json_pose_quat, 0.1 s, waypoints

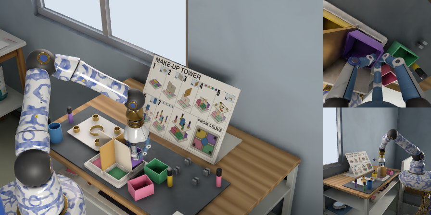R 449 -125 882, 1 2 -100, -27 -96 -2, 0, tips 0 -8 146, 5 4 145, -4 4 145. Base. Camera -797 -888 2119, 72 38 -58, 45 -89 -3
{"arm": {"position": [0.449, -0.125, 0.882], "rotation": [0.009, -0.990, 0.138, -0.006], "gripper": 0.000, "thumb": [0.000, -0.008, 0.146], "index": [0.005, 0.004, 0.145], "middle": [-0.004, 0.004, 0.145]}, "base": [0.000, 0.000, 0.000]}

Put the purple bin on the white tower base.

{"arm": {"position": [0.449, -0.125, 0.864], "rotation": [0.010, -0.990, 0.138, -0.008], "gripper": 0.038, "thumb": [0.000, 0.020, 0.125], "index": [-0.026, -0.015, 0.114], "middle": [0.026, -0.015, 0.115]}, "base": [0.001, -0.001, 0.001]}
